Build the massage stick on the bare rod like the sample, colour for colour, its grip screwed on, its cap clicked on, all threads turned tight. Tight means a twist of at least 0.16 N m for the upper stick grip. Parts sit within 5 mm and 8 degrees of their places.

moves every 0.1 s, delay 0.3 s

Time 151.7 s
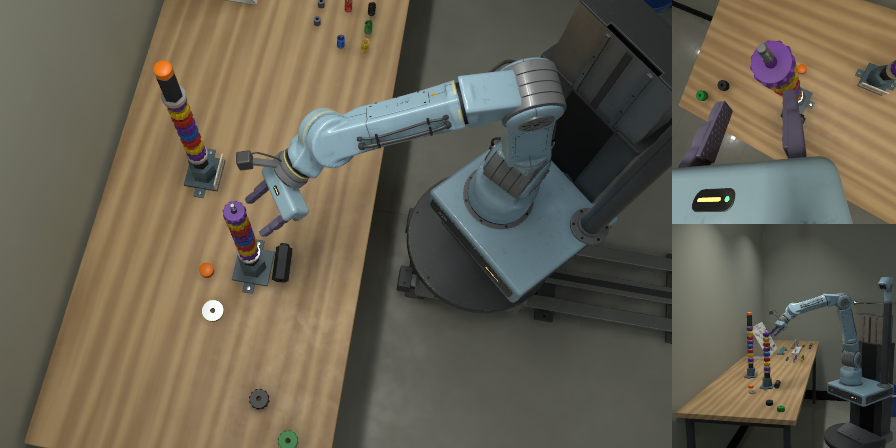C570 R471793367431567471460500592057e585742399

R505543469500507500500
R497546473500508500500e491516450
R489548479500509500500e485521446
R484547483500508500500e479524452
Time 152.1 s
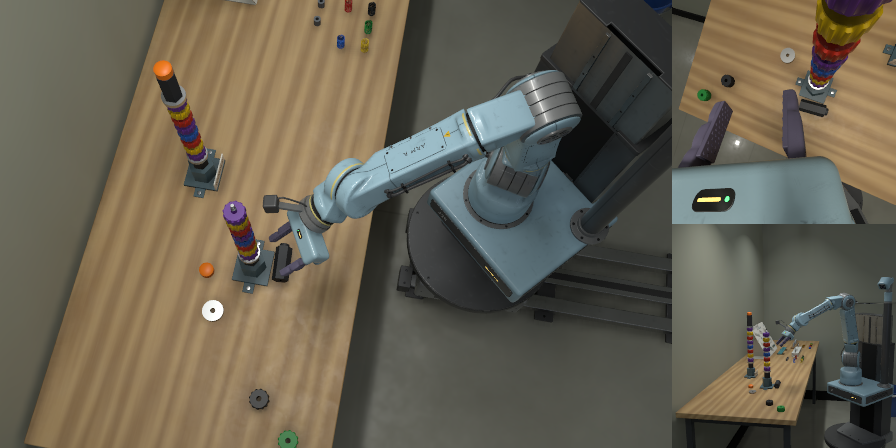C570 R477809353429567477470500595057e586744388

R477547490500508500500e472526461
R473546492500508500500e467528467
R470545496500508500500e464529473
R468543499500508500500e463531477
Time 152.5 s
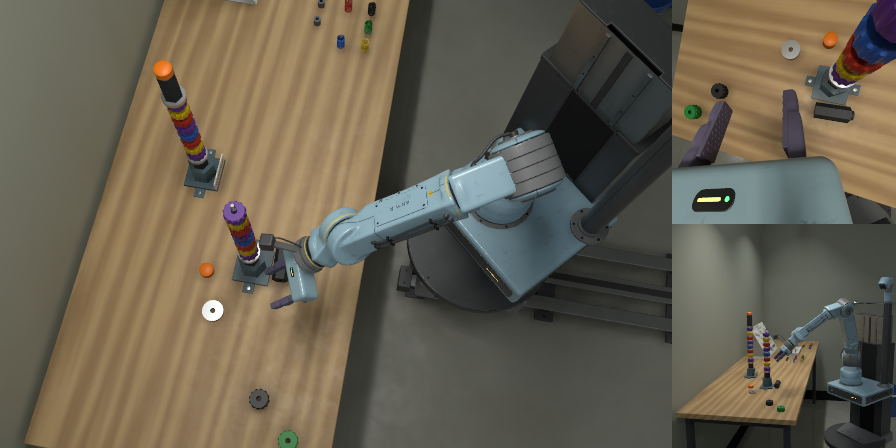C570 R471830345427567486482500598057e578754367

R466541501500507500500
R465540503500506500500
R464537505499506500500
R466534506499505500500
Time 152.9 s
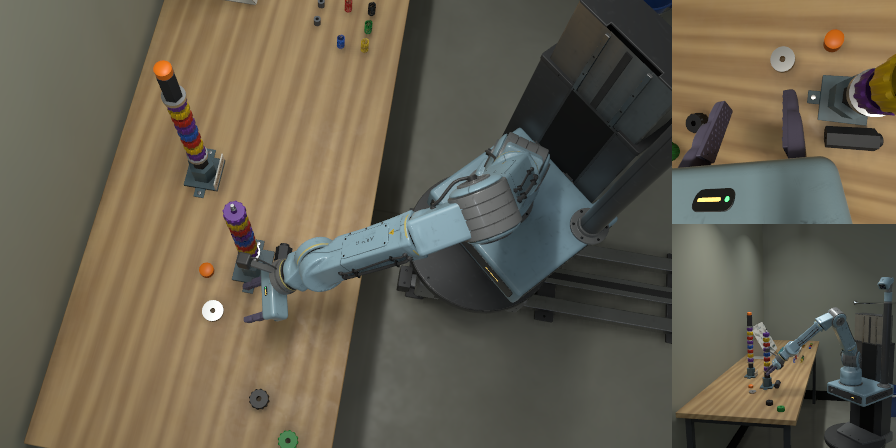C570 R457849344426567496494500600057e562768355

R474526505500503500500
R483517503
R493507501
hold
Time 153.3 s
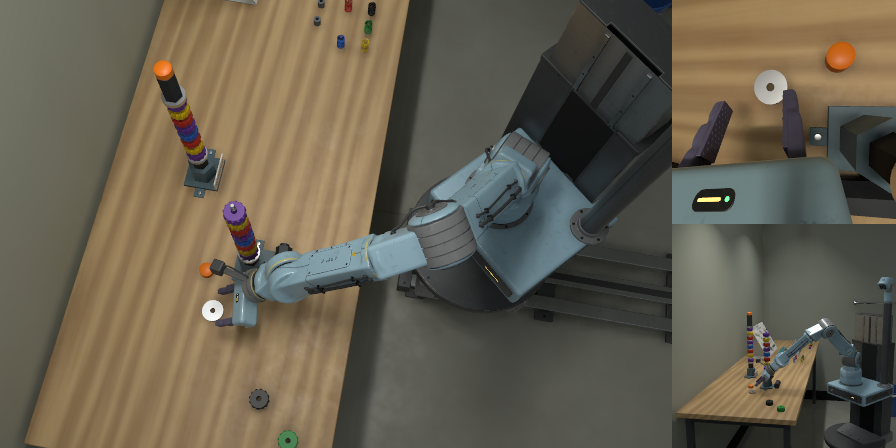C570 R443864346426567501501500600057e548783351

hold
R500499500500500500500
R500500500
hold
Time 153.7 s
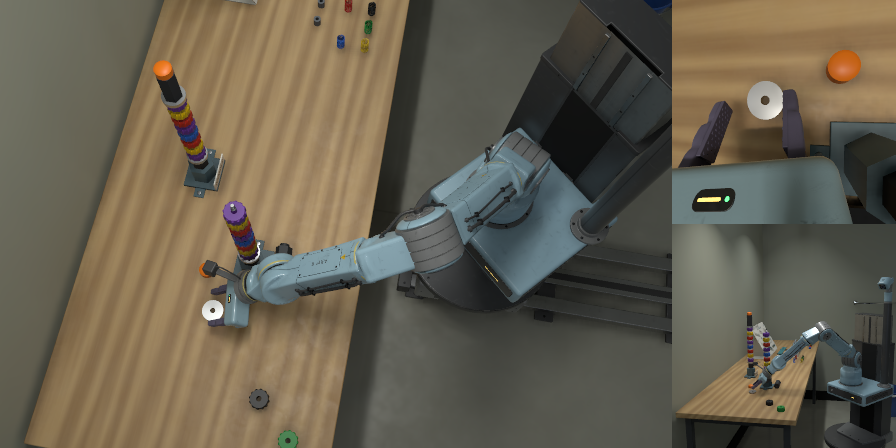C570 R441865347426567501501500600057e546784351

R498503500
R495507500
R494512500
R495513500
R496512500
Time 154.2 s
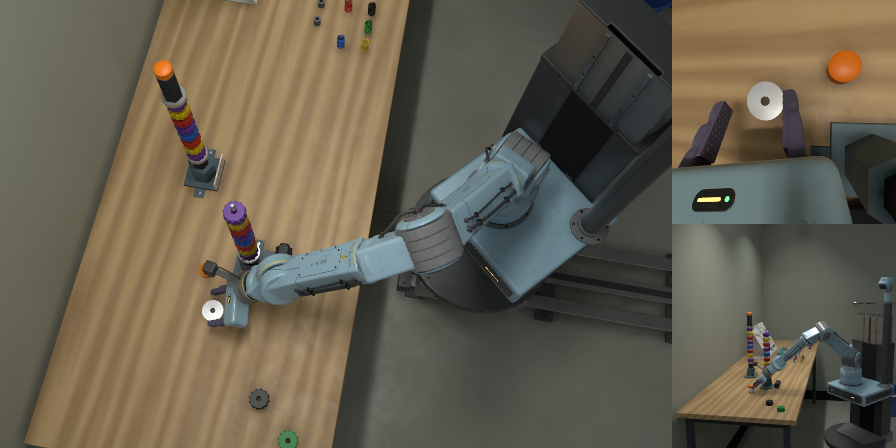C570 R440867347426567501501500600057e545786351

R499510500
R500505500
hold
hold
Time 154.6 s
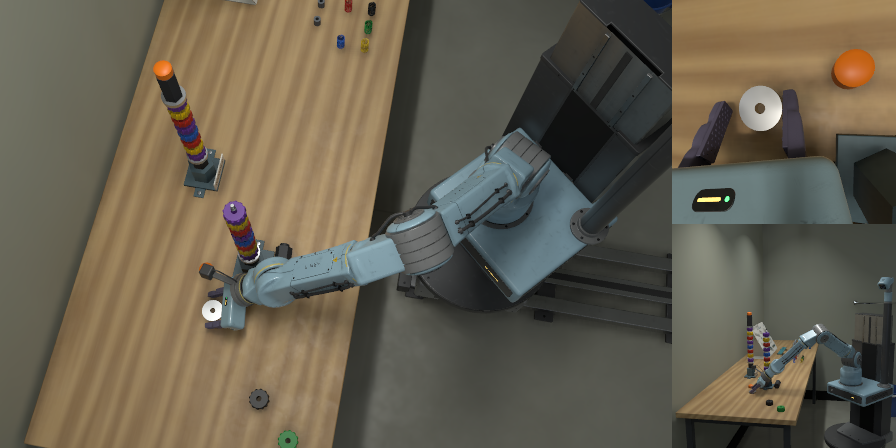C570 R439872347426567501501500600057e542788351

R500500500500500500478
hold
hold
hold
hold
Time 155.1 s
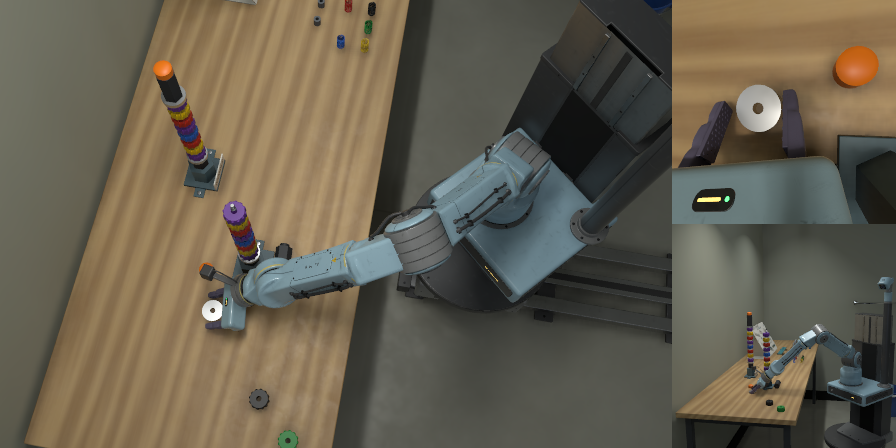C570 R439873347426567501501500600055e542789352

hold
R500499500
R501492500
R505482499
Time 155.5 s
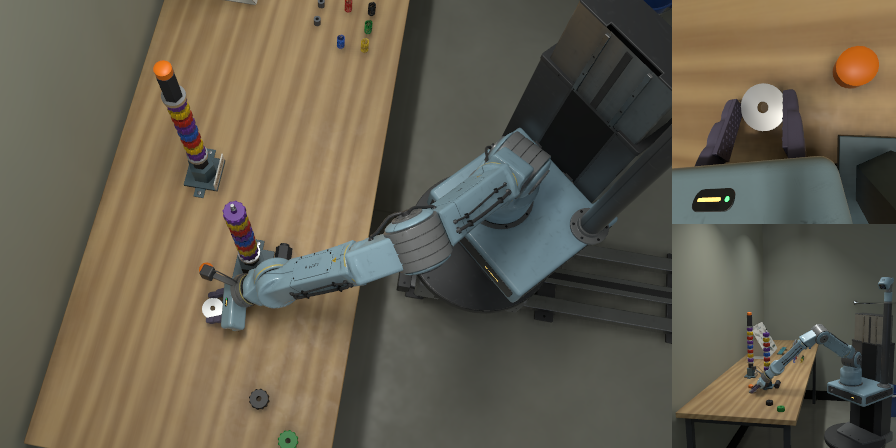C570 R439873347426567501501500600043e542789352

R515470496500499500500
R525461493500498500500
R531456494500497500500
R532455495500496500500
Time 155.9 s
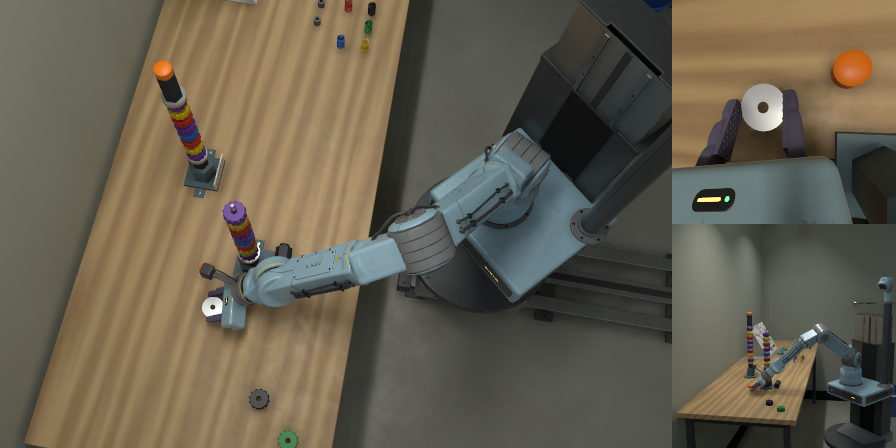C570 R440867346426567501501500600043e547784351

R532454497500495500500
R530454498500495500500e537468513
R529453499500495500500e537470516
R527452501501494500500e537474517
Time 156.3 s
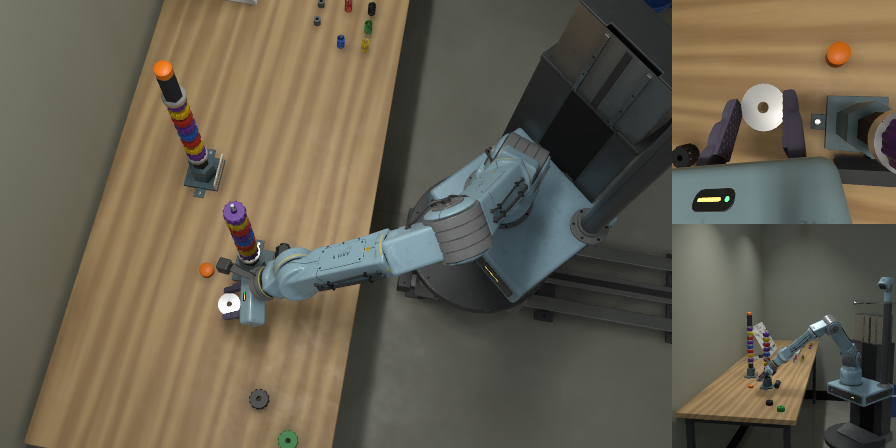C570 R453848344426567497496500600043e563769354

R525451504501494500500e535476519
R524450507500494499500
R521450510500494499500
R517450514500495500500
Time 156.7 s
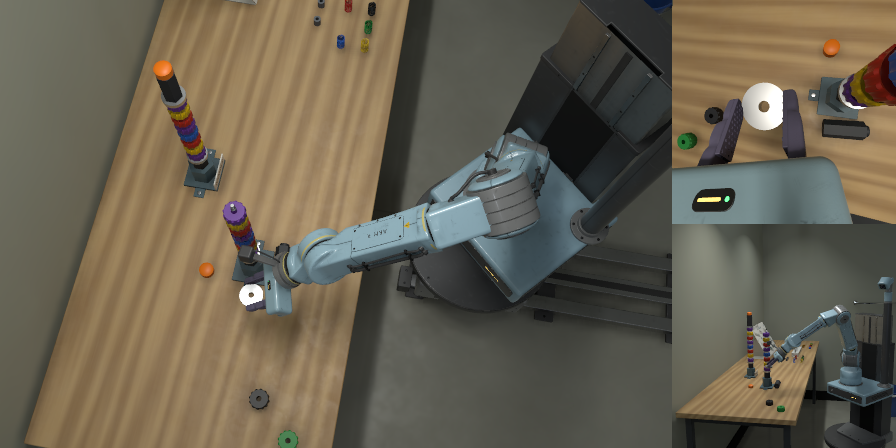C570 R466828344426567490487500599042e578757362

R511449518500495500490e521485525
R506451523500495500500e514487527
R498453529500495500500
R492457533500495500500
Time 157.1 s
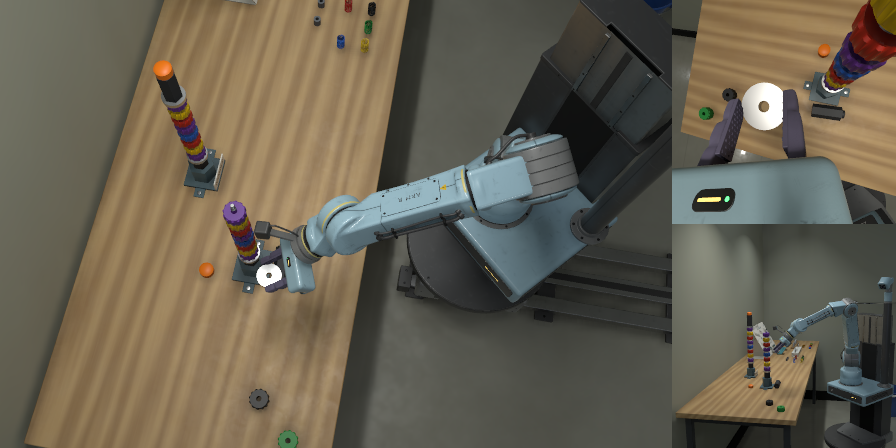C570 R474806349427567484479500598042e590749374

R484463536500496500500
R480470536500497501500
R482480527500498501500
R487487517
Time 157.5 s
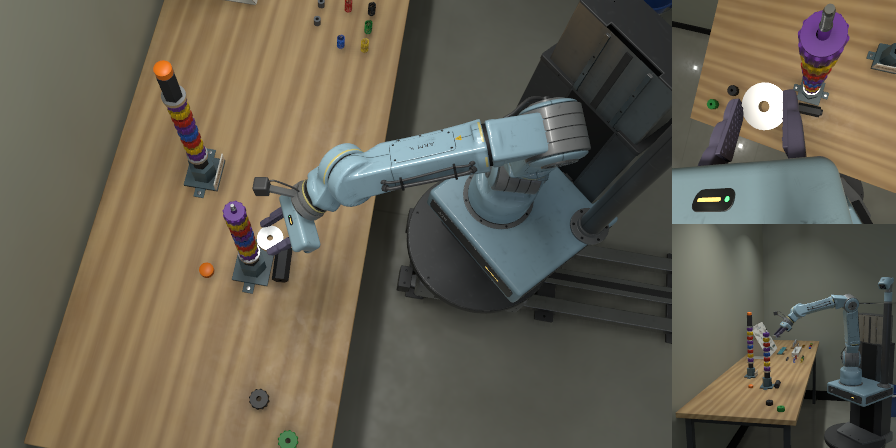C570 R473786362429567479471500596041e589744386

R493494508500499500500
hold
hold
hold
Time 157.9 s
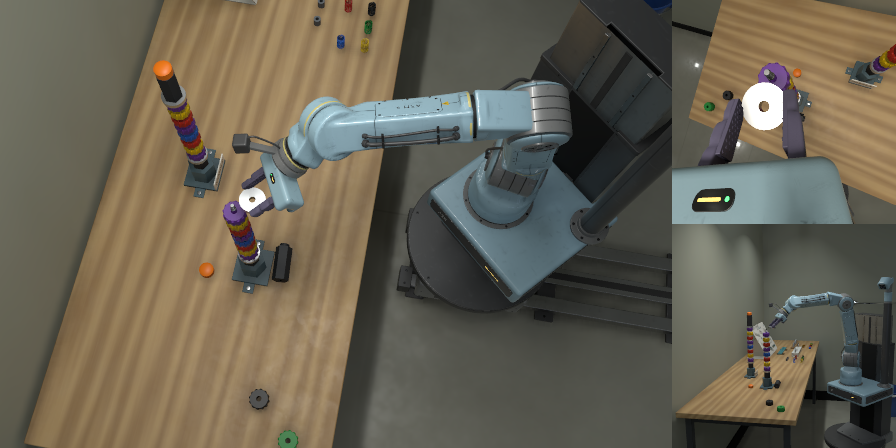C570 R466778372429567477469500595041e584745389

R494501498
R488501495
R482502492
R482502493
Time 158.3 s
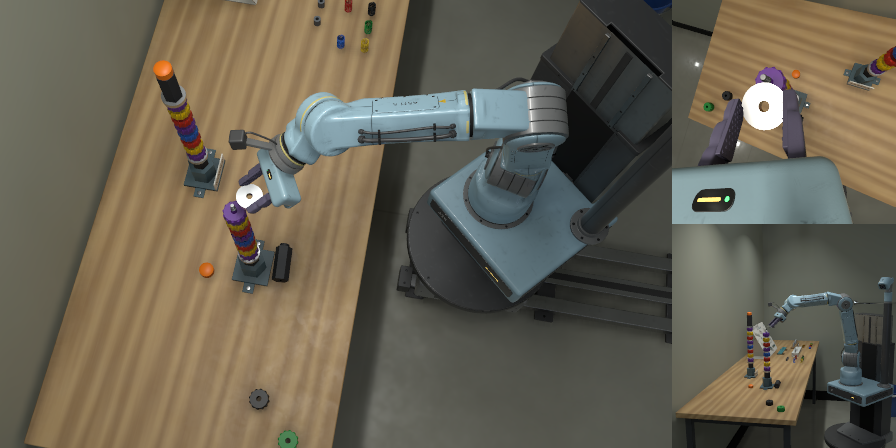C570 R465778373429567476468500595041e583745388

R488506495
R496509498
R500511500
R500512500
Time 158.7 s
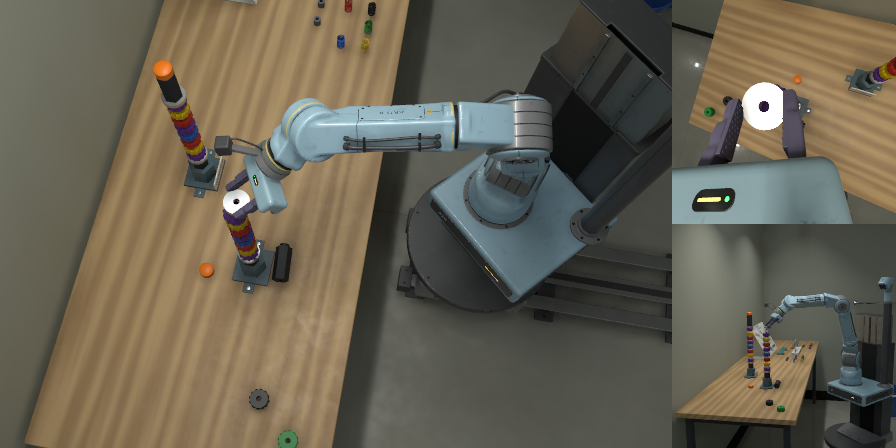C570 R458779370430567477468500595041e576748383

R500511501
R500510501
hold
R500502500
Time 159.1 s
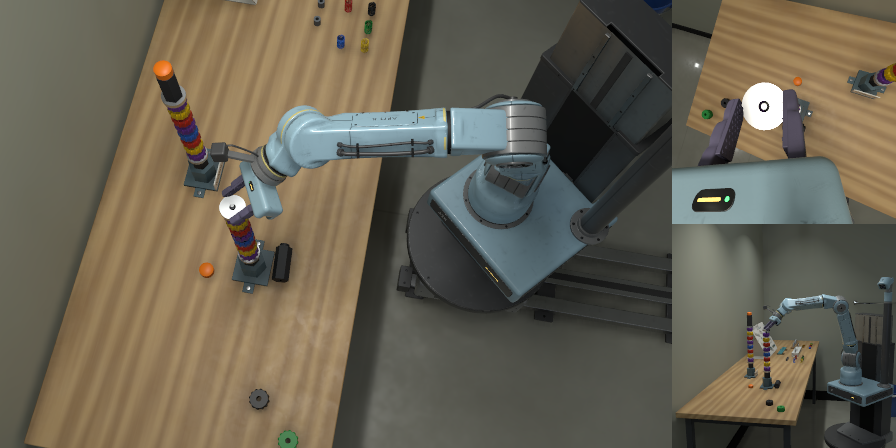C570 R458784369430567476468500595041e576748383

hold
hold
hold
R499501501500500500513
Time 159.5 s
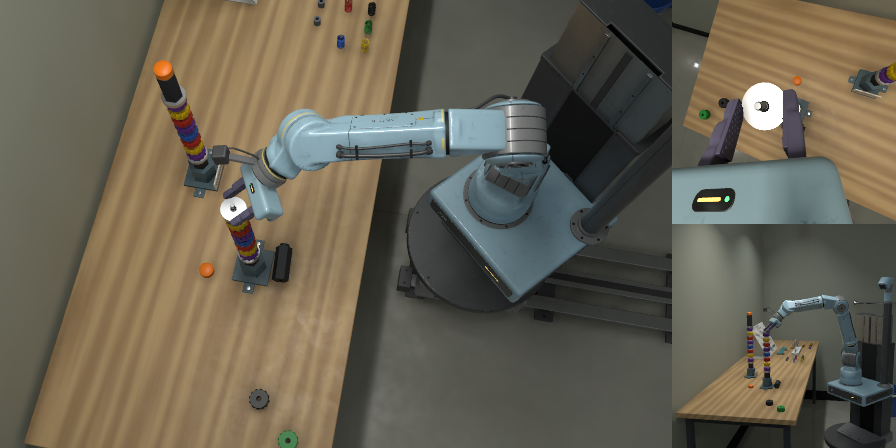C570 R458786370429567476468500595041e576748383

R500500502
R507498504
R516497506500499500500
R526502509500495501493
R530512508499490501500
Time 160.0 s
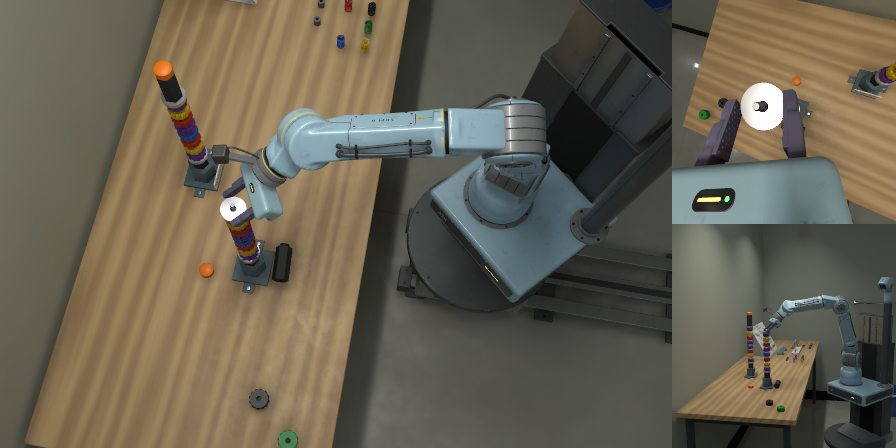C570 R458786370429567476468500595054e577748384

R525523506498486501500
R516532503498484502500
R510538501498484502500
R508540500498483502500
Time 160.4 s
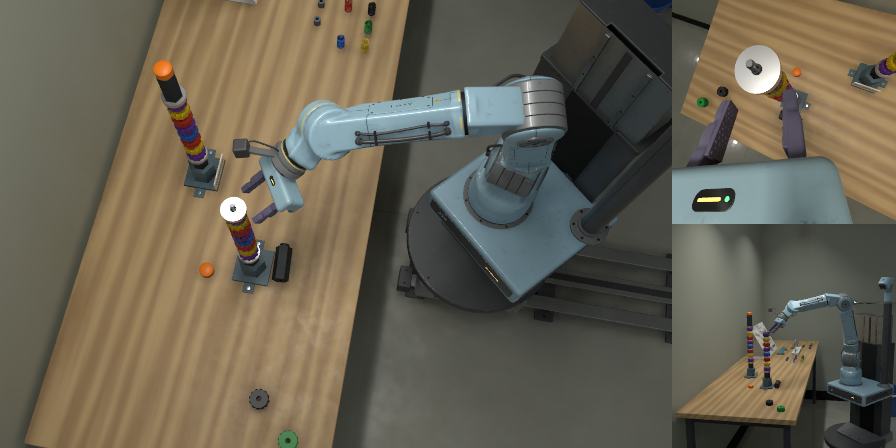C570 R469789374432565468458501591048e585743397

R506541499498482502500
R505542499497481502500
R504544499497481502500
R503545499497481502500
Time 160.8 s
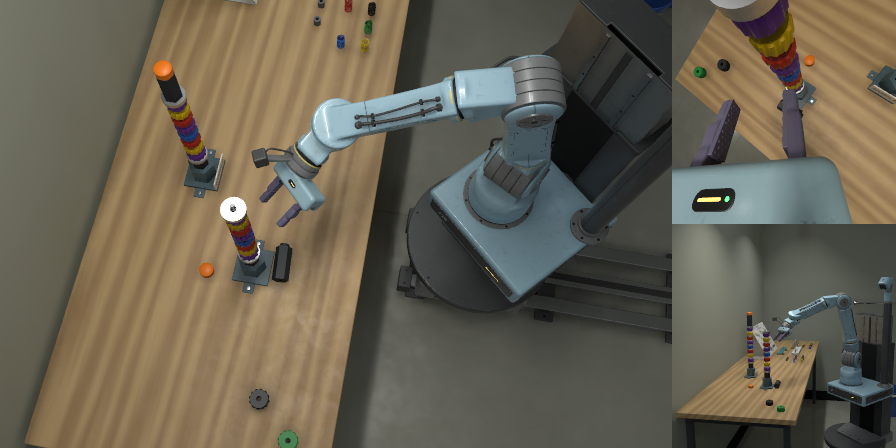C570 R473805374440562450437502578048e579744398

R502544498497481502500
R501544498497481502500
R500544498497482502500
R499544498497481502500
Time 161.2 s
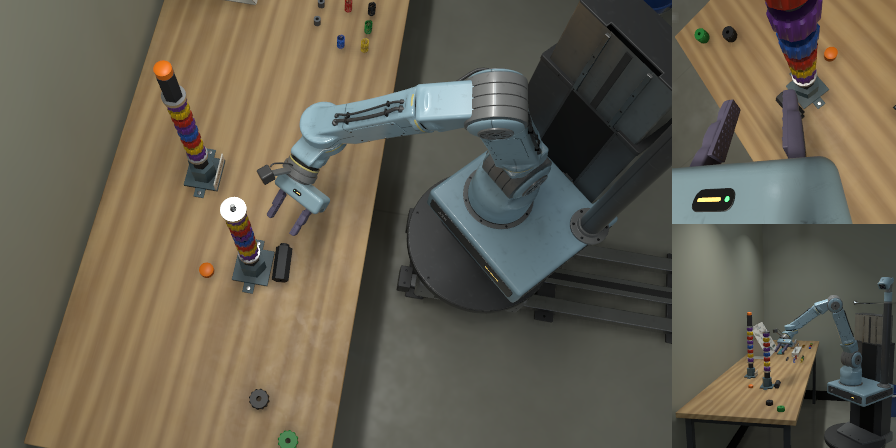C570 R475825374455558432418503557048e562750395

R498544498498481503500
R496544498497481503500
R497537499497484502500
R499529500498488501500
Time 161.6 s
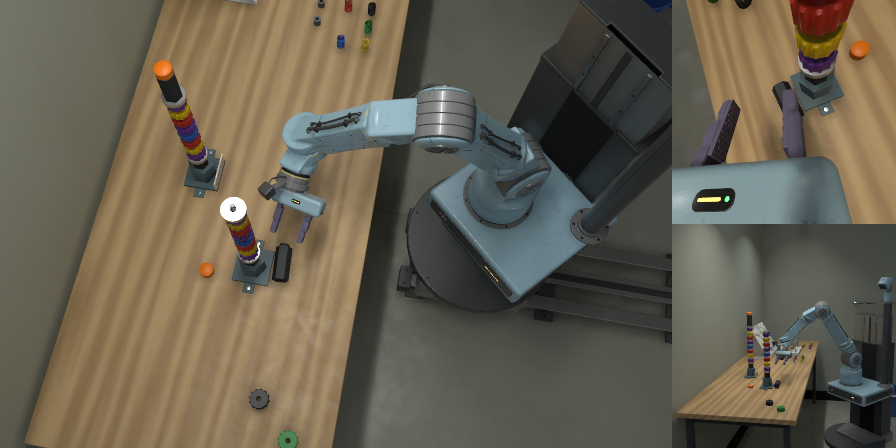C570 R475844373474553419405502532048e542762394

R502516500499493501500
R501507500500497500500
hold
hold
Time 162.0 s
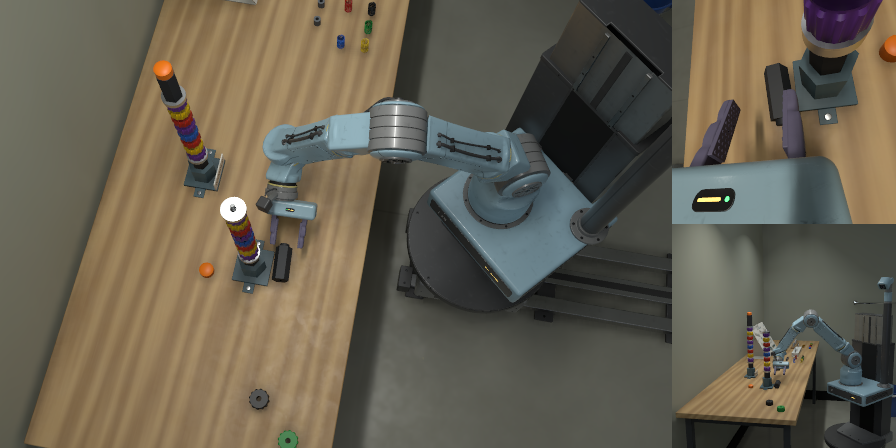C570 R474858373491550414401500511048e530773396

R496506497
R492512494
R493518494500499500500e488515493
R496520497
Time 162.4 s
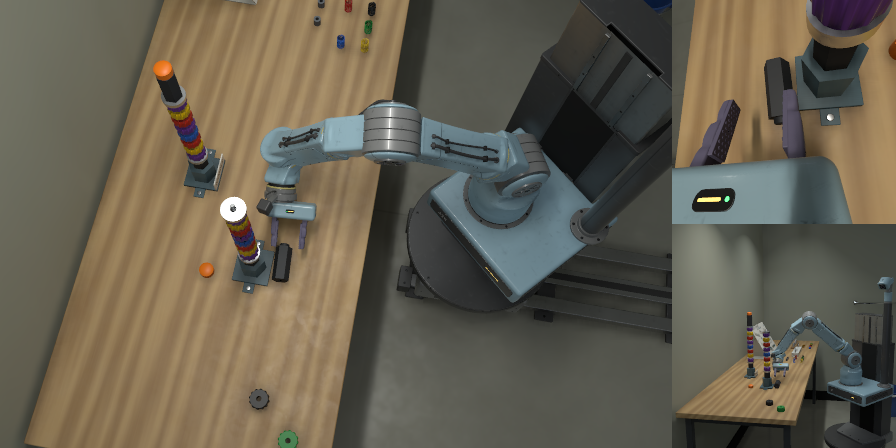C570 R474859373492550414400500509048e529774395

R498519498
R500516500
R501509500
R500503500
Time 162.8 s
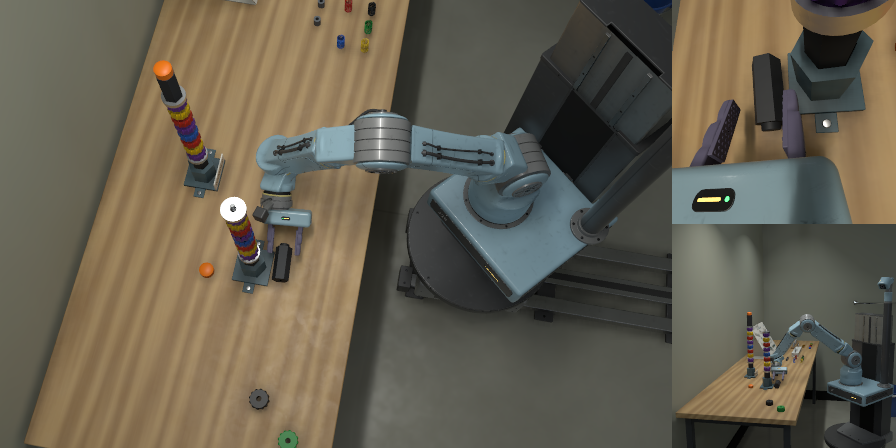C570 R472867371493550414400500508048e524780393

hold
R500500500500500500475
hold
hold
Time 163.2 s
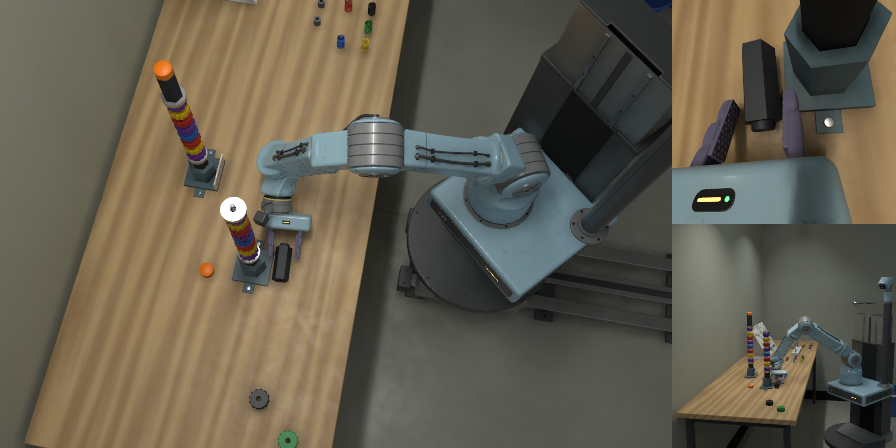C570 R472871371493550414400500509048e523782393

hold
hold
hold
R500499500
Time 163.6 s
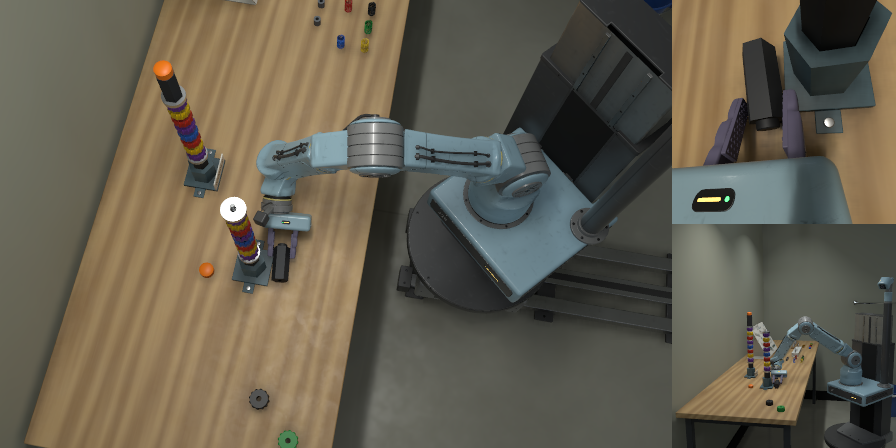C570 R472871371493550414400500509037e523781393

R502492502
R505486504
R510485508
R512488510
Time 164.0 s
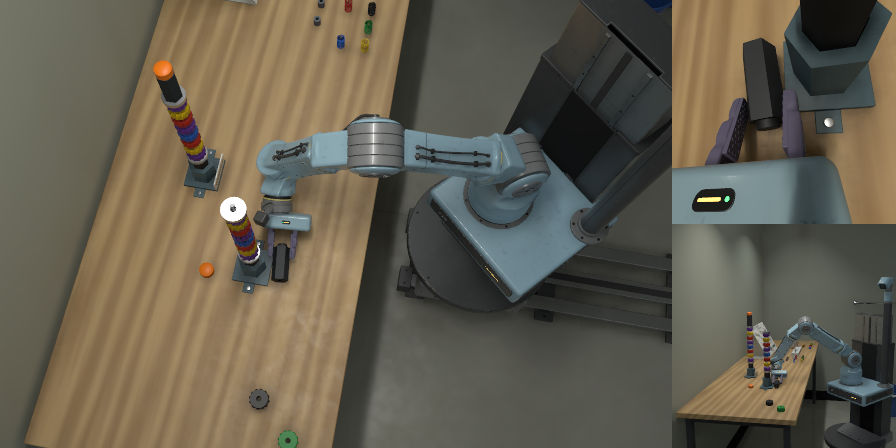C570 R472870371493550414400500509036e524781393

R508493507
R502498502
hold
hold
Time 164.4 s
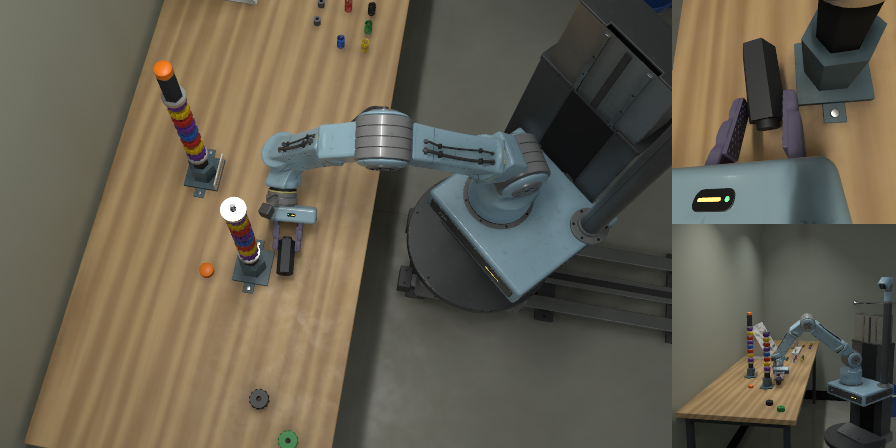C570 R476864374492550414400500509036e527776395

hold
R500497500
R500491500e500491499
R500484500e499483498
R500478500e499478499
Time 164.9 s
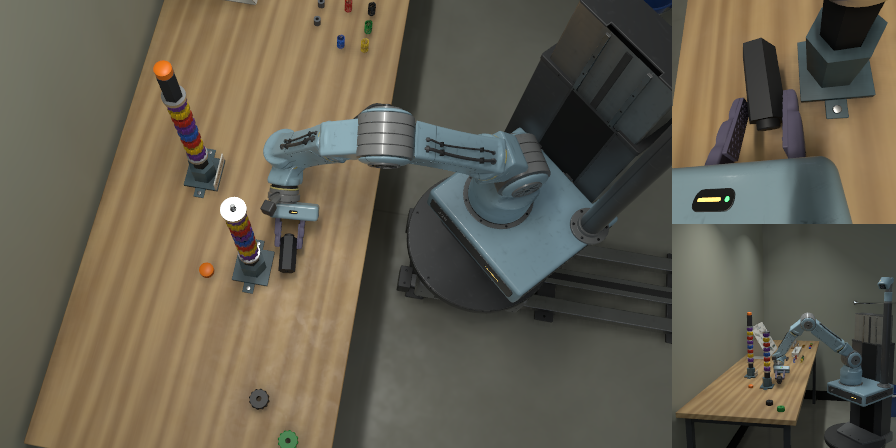C570 R476864374493550414400500509036e528775395

R500475500e502476500
R500473500e503475501
R500476500e502477500
R500479500e500479500
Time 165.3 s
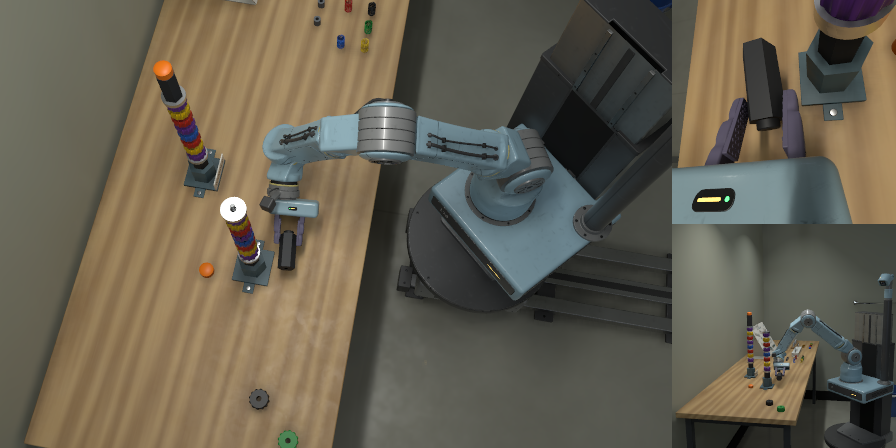C570 R476856374492550414400500509036e528767395

R500480500e500479500
R500480500e500479500
R500480500e500479500
R500479500e500479500
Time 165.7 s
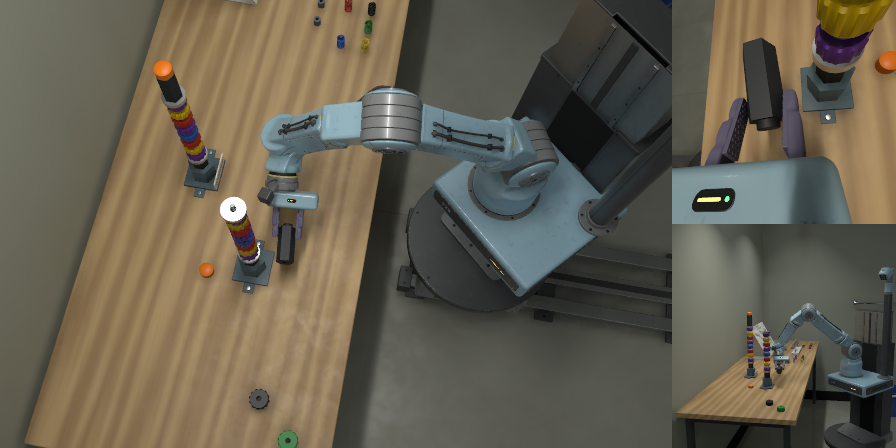C570 R476846374492550414400500509036e528757395

R500479500e500479500
R500478500e501478500
R501480500e500479500
R501482500e499481500
